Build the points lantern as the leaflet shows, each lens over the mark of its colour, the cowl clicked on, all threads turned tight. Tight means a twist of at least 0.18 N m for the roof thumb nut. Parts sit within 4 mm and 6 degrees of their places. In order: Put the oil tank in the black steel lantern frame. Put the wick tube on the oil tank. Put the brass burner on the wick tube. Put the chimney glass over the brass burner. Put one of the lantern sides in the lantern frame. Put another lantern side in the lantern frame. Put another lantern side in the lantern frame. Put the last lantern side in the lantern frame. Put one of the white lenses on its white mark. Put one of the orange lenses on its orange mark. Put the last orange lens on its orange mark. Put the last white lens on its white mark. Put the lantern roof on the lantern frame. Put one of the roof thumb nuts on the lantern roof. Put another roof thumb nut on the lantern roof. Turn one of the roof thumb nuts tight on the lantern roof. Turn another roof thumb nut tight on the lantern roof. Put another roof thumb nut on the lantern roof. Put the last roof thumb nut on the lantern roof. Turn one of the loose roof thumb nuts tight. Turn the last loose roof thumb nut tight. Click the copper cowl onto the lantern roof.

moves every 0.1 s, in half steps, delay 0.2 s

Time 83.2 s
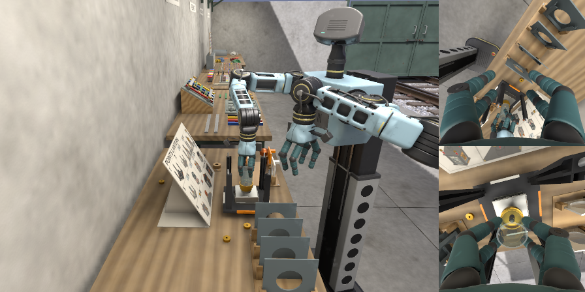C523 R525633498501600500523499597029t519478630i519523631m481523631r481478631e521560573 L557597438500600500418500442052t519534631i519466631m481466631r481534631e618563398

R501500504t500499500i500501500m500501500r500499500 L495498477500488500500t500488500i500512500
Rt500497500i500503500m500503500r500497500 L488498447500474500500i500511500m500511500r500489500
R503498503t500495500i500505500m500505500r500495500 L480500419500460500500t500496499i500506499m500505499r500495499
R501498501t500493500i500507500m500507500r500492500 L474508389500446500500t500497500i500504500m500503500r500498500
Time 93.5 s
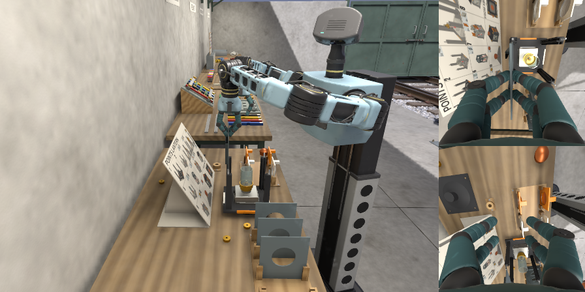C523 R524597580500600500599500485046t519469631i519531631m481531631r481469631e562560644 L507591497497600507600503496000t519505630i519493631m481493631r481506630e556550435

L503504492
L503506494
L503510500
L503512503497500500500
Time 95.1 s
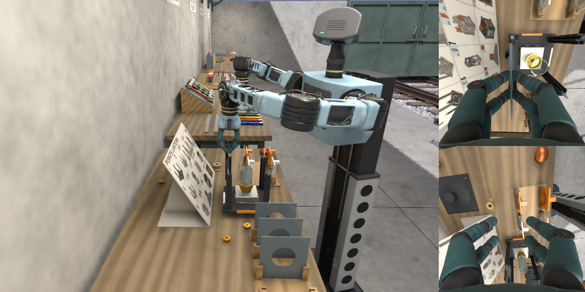C523 R524597580500600500599500485046t519469631i519531631m481531631r481469631e562560644 L507611499497600499600503496000t519505630i519493631m481493631r481506630e554556437

L504572499
L504550499
L501532499
L501516499
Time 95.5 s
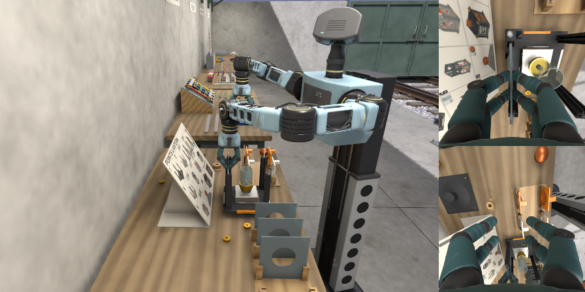C523 R524597580500600500599500485046t519469631i519531631m481531631r481469631e562560644 L507627499497600500600503496000t519505630i519493631m481493631r481506630e554564437

hold
L504502499500500500500
hold
hold
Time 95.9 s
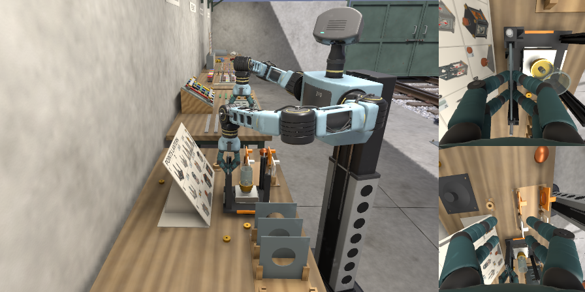C523 R524597580500600500599500485046t519469631i519531631m481531631r481469631e562560644 L507630499497600500600503496000t519505630i519493631m481493631r481506630e554566437

Lt500486493i500523486m500523486r500479488
Lt500495498i500508496m500508496r500493497
L503500497t500501500i500499500m500499500r500501500
Lt500503500i500497500m500497500r500503500
L501498499t500505500i500496500m500495500r500505500
L503494500t500513500i500489500m500489500r500512500
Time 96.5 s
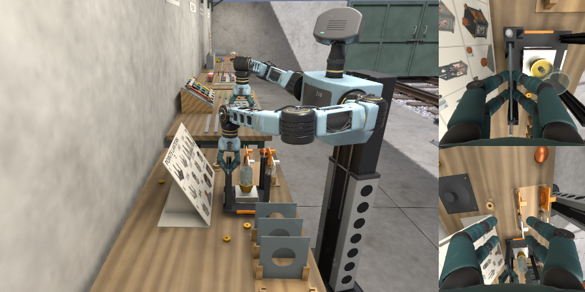C523 R524597580500600500599500485046t519469631i519531631m481531631r481469631e562560644 L507630499497600500600503496000t519507631i519491631m481491631r481508631e554566437

L503482500t500511500
L504468499t500507500i500494500m500494500r500507500
L503442497
L503424497e503464497
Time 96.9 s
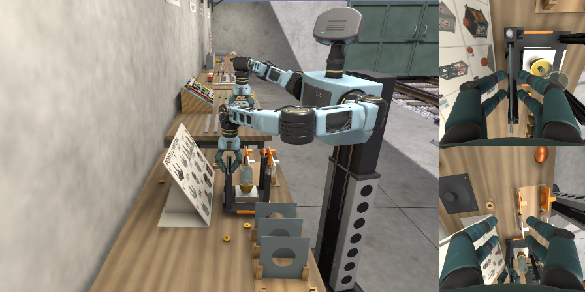C523 R524597580500600500599500485046t519469631i519531631m481531631r481469631e562560644 L507628499497600500600503496021t519518631i519482631m481482631r481518631e554566437

L503426497e501462501
L504442490500504500500
L515468469500514500500
L525484440500528500500
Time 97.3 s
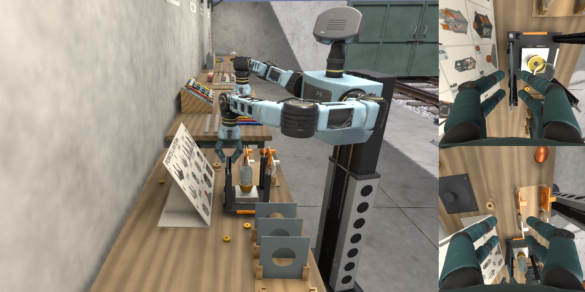C523 R524597580500600500599500485046t519469631i519531631m481531631r481469631e562559644 L507617499497600500600503496022t519519631i519481631m481481631r481519631e554561437

L540494403500544497500
L551498371500558497500
L560500348500568497500e594506390
L564500339500574497500e610508392
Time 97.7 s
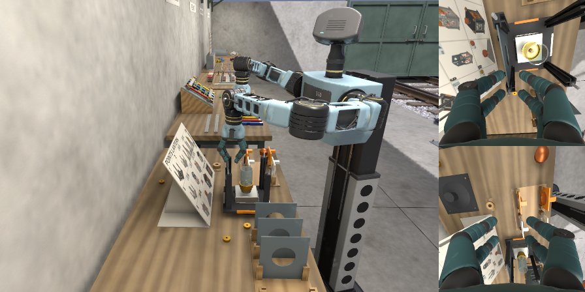C523 R524597580500600500599500485046t519469631i519531631m481531631r481469631e562560644 L511614488497600500598503479022t519519631i519481631m481481631r481519631e558559429

L566500337500576497500e622504402
L567500336497578497500
L567502336497578497500
L566500337497578497500
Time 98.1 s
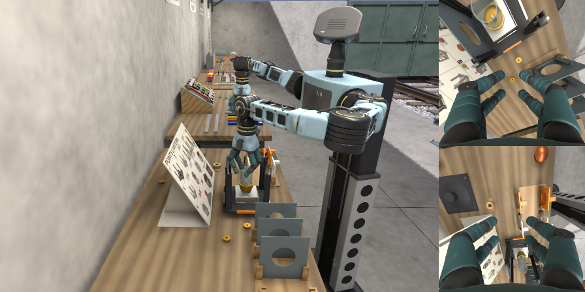C523 R524597580500600500599500485046t519469631i519531631m481531631r481469631e562559645 L521614462498600502581503442022t519519631i519481631m481481631r481519631e575560411

L566500337497578497500
L564502336499576499500
L566510337497576497500
L563522343496574498500
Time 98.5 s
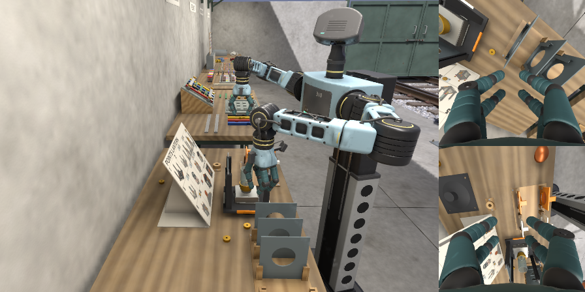C523 R524597580500600500599500485046t519469631i519531631m481531631r481469631e562560644 L531614435499600502548502412022t519519631i519481631m481481631r481519631e597563401

L557546363496564498500
L545564388497552500500
L530566427497534500500
L518552458497520500500
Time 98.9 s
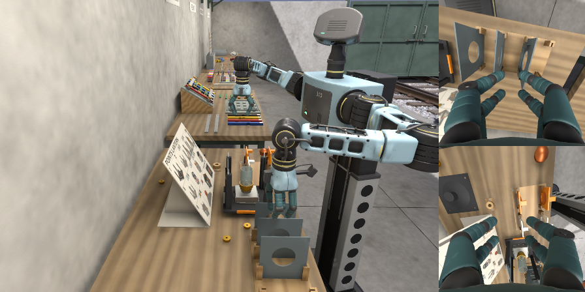C523 R524597580500600500599500485046t519469631i519531631m481531631r481469631e562560644 L540619410500600501510501400022t519519631i519481631m481481631r481519631e615565398

L509532483
hold
L503504500
hold
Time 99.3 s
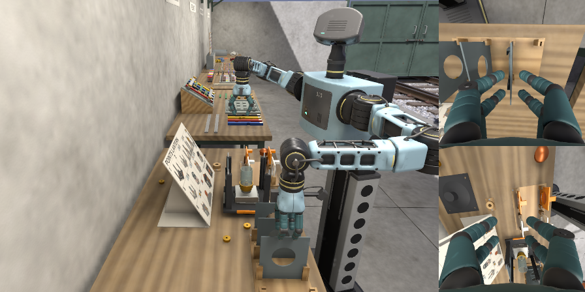C523 R524597580500600500599500485046t519469631i519531631m481531631r481469631e561560644 L543627403500600500498500400022t519519631i519481631m481481631r481519631e619566398

hold
hold
hold
L500498503
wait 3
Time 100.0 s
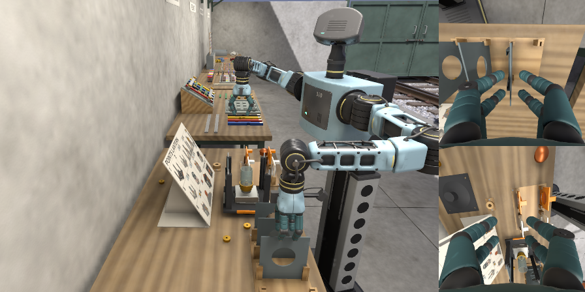C523 R524597580500600500599500485046t519469631i519531631m481531631r481469631e561560644 L543628403500600500498500400022t519519631i519481631m481481631r481519631e619567398

L503520503t500497500i500504500m500503500r500497500
L501538504t500495499i500508498m500508498r500493498
L503546503t500497500i500503500m500503500r500497500
L503540503t500494498i500510496m500510496r500490497
L503524500t500501501i500499501m500499501r500502501
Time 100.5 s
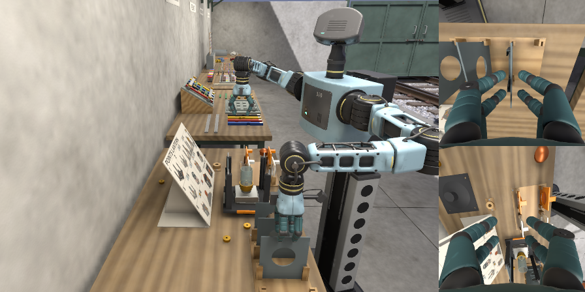C523 R524597580500600500599500485046t519469631i519531631m481531631r481469631e561560644 L543630403500600500498500400017t519517631i519484631m481484631r481517630e619567398

Lt500501501r500502501
L501502501
hold
hold
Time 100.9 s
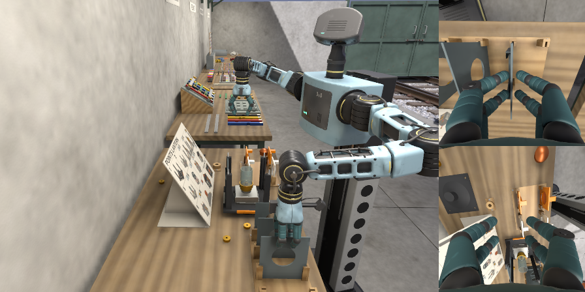C523 R524597580500600500599500485046t519469631i519531631m481531631r481469631e561560644 L543635403500600500498500400012t519515631i519487630m481487630r481514630e618568398

Lt500495500i500505500m500505500r500496500
hold
Lt500495500i500505500m500505500r500496500
Lt500495500i500505500m500505500r500496500
Lt500495500i500505500m500505500r500496500
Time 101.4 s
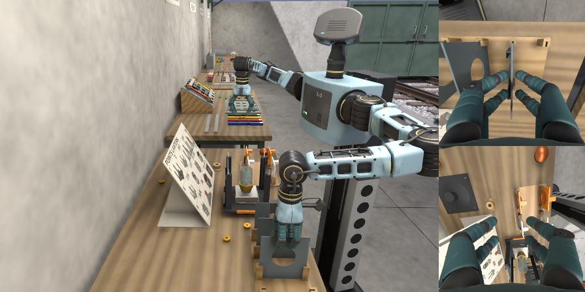C523 R524597580500600500599500485046t519469631i519531631m481531631r481469631e561560644 L543636404500600500498500400008t519512631i519488631m481488631r481513631e618568398

Lt500495500i500505500m500505500r500496500
L501492501t500500499i500501500m500501500r500496501
L501480501t500495498i500507497m500507497r500495498
L501454501t500487493i500519490m500519490r500484491
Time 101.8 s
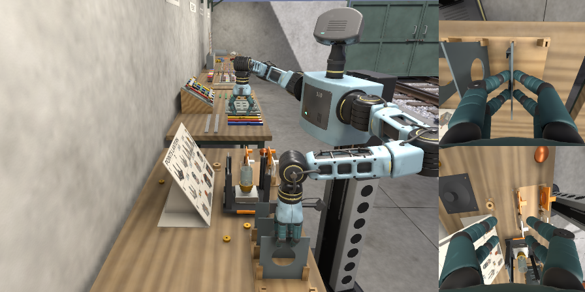C523 R524597580500600500599500485046t519469631i519531631m481531631r481469631e561560644 L543635404500600500498500400000t519508632i519492632m481492632r481509631e618568398

L501420501t500480489i500529481m500529481r500474482
L501388507t500479488i500531479m500531479r500472481
L500364517i500530480m500530480
L496352542e479476501
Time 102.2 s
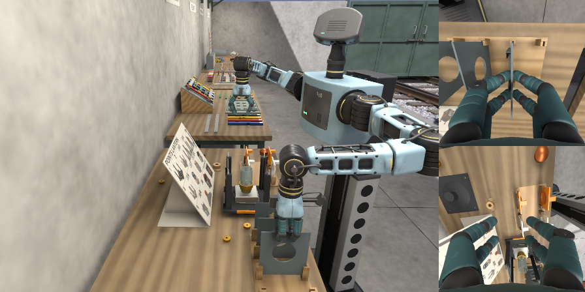C523 R524597580500600500599500485046t519469631i519531631m481531631r481469631e561560644 L543630404500600500498500400000t519507631i519493631m481494631r481507630e619567398

L490346576e460470502
L486350613501500501500e443464502
L482358642e425456506
L481380659501502501500
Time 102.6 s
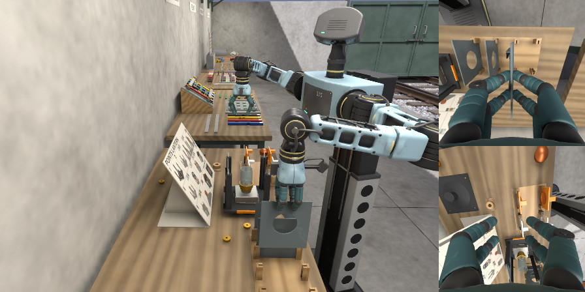C523 R524597580500600500599500485046t519469631i519531631m481531631r481469631e561559644 L542607409500600500498500400000t519506630i519494631m481494631r481507630e617564398

L481410668501502501500
L481444671
L479470672503500503500
L479488672e392462546
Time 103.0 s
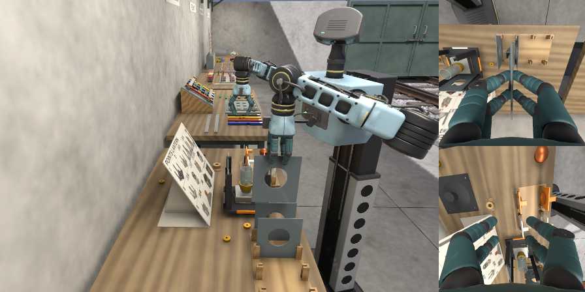C523 R524597580500600500599500485046t519469631i519531631m481531631r481469631e561560644 L539586433498600500498500400000t519506630i519494631m481494631r481507630e604556400

L479496672503500503500e390460559
L482500672503500503500e390458573
L482500672
L482500672503500503500
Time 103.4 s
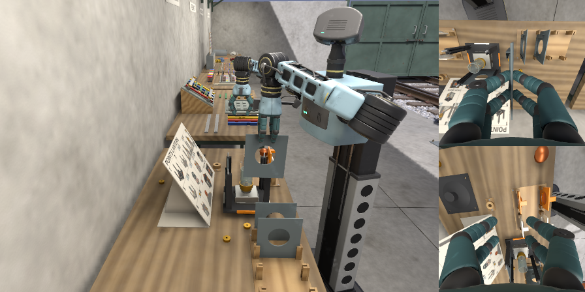C523 R524597580500600500599500485046t519469631i519531631m481531631r481469631e561559644 L535583461497600500498500400000t519506630i519494631m481494631r481507630e586550407

L481500671504500504500
L481500668e411470618
L481500659504500504500e425472622
L484500637e443480611
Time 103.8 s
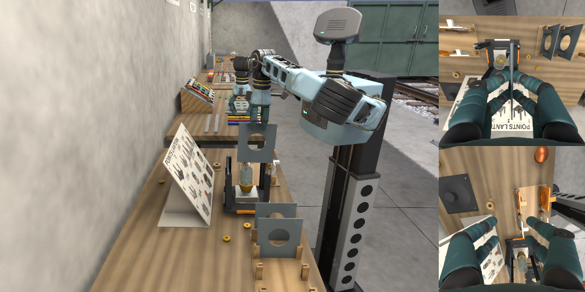C523 R524597580500600500599500485046t519469631i519531631m481531631r481469631e561559644 L532583489496600500498500400000t519506630i519494631m481494631r481507630e568544422

L491502606e460488588
L496508568503500503500
L499522534
L501532513t500481489i500530479
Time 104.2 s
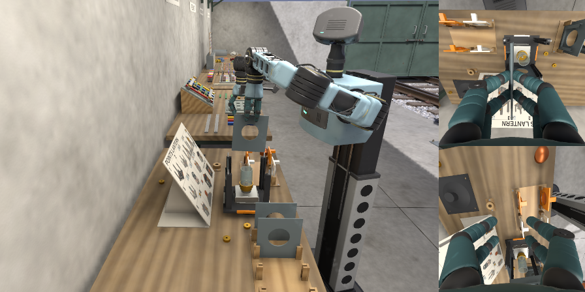C523 R524597580500600500599500485046t519469631i519531631m481531631r481469631e562559644 L528583513495600501498501400000t519506630i519494631m481494631r481507630e557540441

L501534501
L503526500
hold
hold
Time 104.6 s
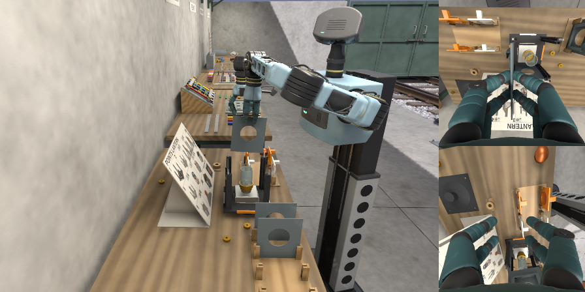C523 R524597580500600500599500485046t519469631i519531631m481531631r481469631e561559644 L528587517494600502498502400000t519506630i519494631m481494631r481507630e555541444

hold
hold
hold
hold
L503498497
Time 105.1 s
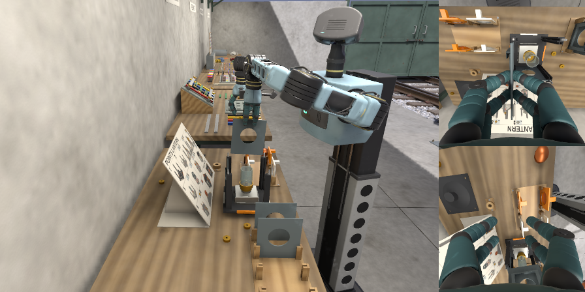C523 R524597580500600500599500485046t519469631i519531631m481531631r481469631e562559644 L528589517494600502498502400000t519506630i519494631m481494631r481507630e555542444

L502498496
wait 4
L503502497501500501500
L501506499503502503500
L501510499504502502500
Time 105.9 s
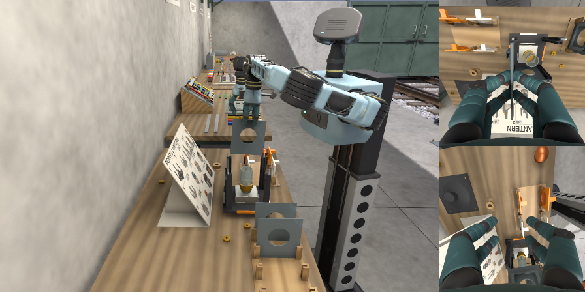C523 R524597580500600500599500485046t519469631i519531631m481531631r481469631e562559644 L528589517494600502498502400000t519506630i519494631m481494631r481507630e555542444

L501512499t499482490m500530479
L503512497
L503512497
L506508497
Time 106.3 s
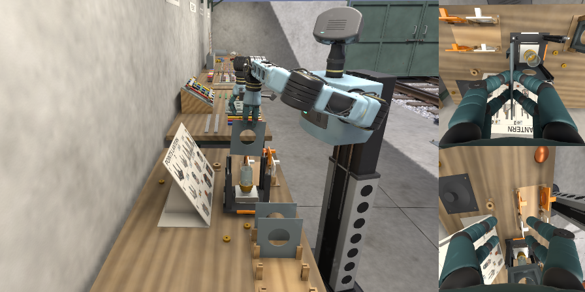C523 R524597580500600500599500485046t519469631i519531631m481531631r481469631e562559644 L527591517493600504497504400000t519506630i519494631m481494631r481507630e555543443

L510506499
L510504499
L507508499
L503510497
